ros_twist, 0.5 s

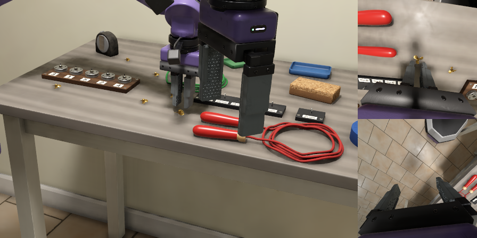R 392 -441 1026, 0 0 -100, 0 100 0, 94. L 526 10 827, 0 0 -100, -67 74 1, 18. Base. Camera 131 -902 1262, 35 83 -44, 92 -38 2

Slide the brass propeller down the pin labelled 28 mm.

right_twist: {linear: {x: 0.000, y: 0.000, z: 0.000}, angular: {x: 0.00, y: 0.00, z: 0.00}}
right_gripper: {position: 0.094}
left_twist: {linear: {x: 0.004, y: 0.001, z: -0.030}, angular: {x: 0.00, y: -0.01, z: -0.07}}
left_gripper: {position: 0.018}
cmd_vel: {linear: {x: 0.000, y: 0.000}, angular: {z: 0.000}}
